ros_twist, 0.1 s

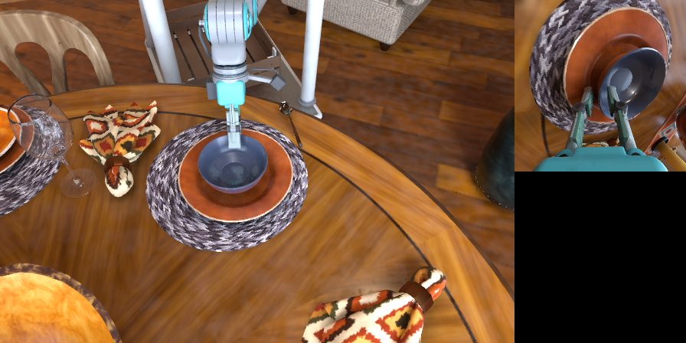R 861 -214 54, 34 -13 -93, 87 -33 37, 24. Camera 1417 -358 710, -56 19 -81, 36 93 -3

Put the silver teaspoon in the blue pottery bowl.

twist: {linear: {x: -0.033, y: 0.012, z: 0.097}, angular: {x: -0.06, y: -0.18, z: 0.00}}
gripper: {position: 0.024}
